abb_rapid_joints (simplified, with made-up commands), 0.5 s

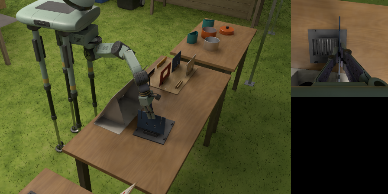R joints 26 119 134 41 53 77 -51, 814 -445 154, 30 -1 -95, -7 -100 -1, 3. Torso joints 609. Base. Camera 1127 -1596 1183, -24 76 -60, 95 32 3
MoveAbsJ [25.6,119.1,134.0,40.9,52.7,77.5,-51.2], v10, fine, tool0;
g_MoveTo 2.9;
Set_torso [609.1];
Set_base [0.0,0.0,0.0];

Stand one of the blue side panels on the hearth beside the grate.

MoveAbsJ [25.5,118.8,135.0,42.3,52.3,76.3,-51.8], v30, fine, tool0;
g_MoveTo 0.0;
Set_base [0.1,0.0,0.0];
